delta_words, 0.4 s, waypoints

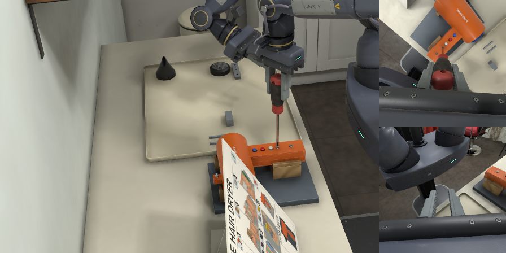R 144 871 1485, 76 44 -49, -54 0 -84, 22. L 134 797 1232, -1 100 0, -69 0 73, 31. Base. Camera 1810, -5 58 81, 100 9 0

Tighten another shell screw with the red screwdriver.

R right 0 tipaway 0 L right 1 down 2 near 2 cw 39 tipright 1 close 31
